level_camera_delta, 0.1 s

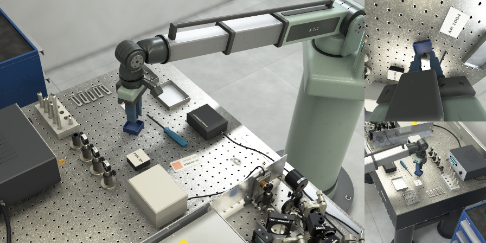R -120 1029 1104, 1 100 0, 39 0 92, 24. Camera 1985, 2 69 72, 100 -2 0

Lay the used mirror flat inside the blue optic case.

R497501496500500500476
